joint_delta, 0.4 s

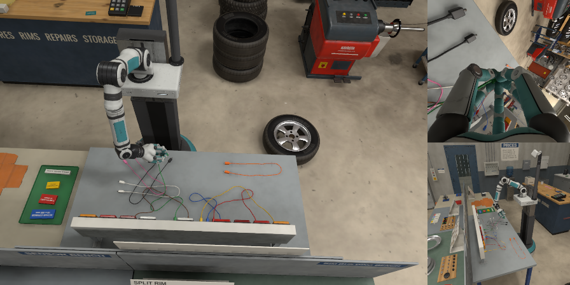R joints 3 53 113 -127 -59 50, 420 155 1002, -34 70 -63, 31 71 63, 7, tips 0 -16 145, 7 -5 140, 6 6 140, -5 7 141, -16 2 143. Torso joints 895. Base. Camera 1230 409 2393, -55 1 -84, -4 100 4

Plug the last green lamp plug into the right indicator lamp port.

R589464561590524491493t500515491i489508492m492490491r509488490l523495487 B500500500
